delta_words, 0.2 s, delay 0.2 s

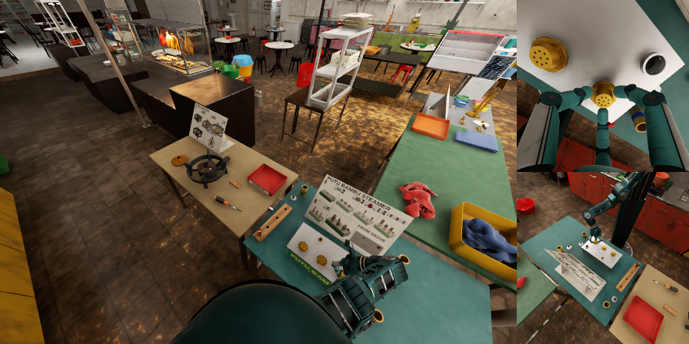R 373 851 198, 0 100 0, 86 0 -51, 37, tips 0 -27 152, 24 14 152, -23 13 152. Base. Camera 971, 0 72 69, 100 0 0

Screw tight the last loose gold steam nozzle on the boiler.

R up 1 cw 1 close 8t500505500i493496500m504498500 B500500500
